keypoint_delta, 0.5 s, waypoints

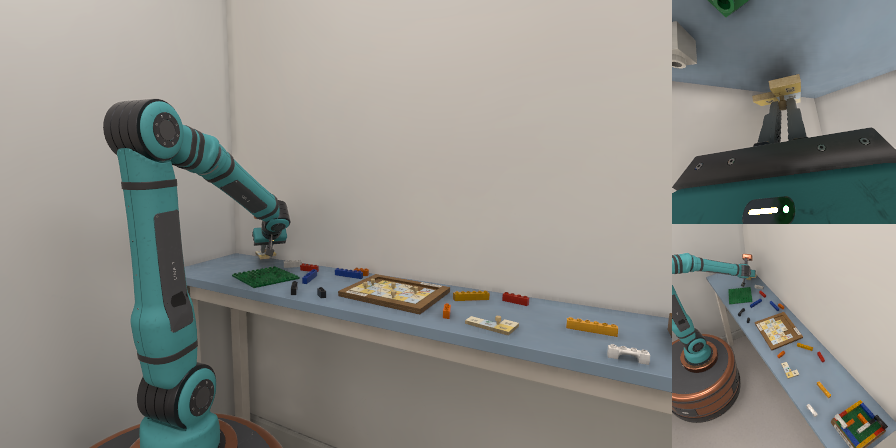R -257 319 1468, -28 64 71, -93 0 -37, 10. Camera 373, 0 15 99, 100 0 0

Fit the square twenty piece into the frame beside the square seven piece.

R550473466491500497510500504
